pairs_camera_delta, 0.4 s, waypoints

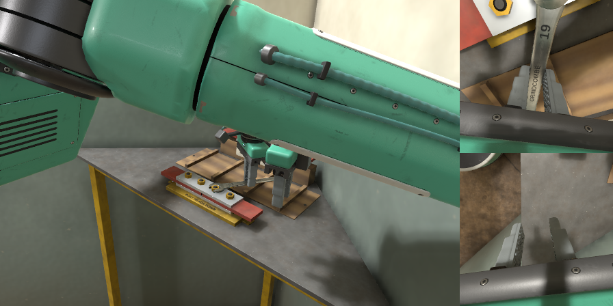R 104 86 716, -5 89 45, 44 -38 81, 32. L 53 71 958, -5 89 45, -30 -44 85, 18. Base. Camera 1403, 4 -89 -45

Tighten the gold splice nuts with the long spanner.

R: position x=+0 y=+0 z=+0 | L: position x=+21 y=-9 z=+19 rotation rx=+0.1 ry=-4.7 rz=-2.2 grip=-17 | base forward=+0 left=+0 turn_left=+0.0
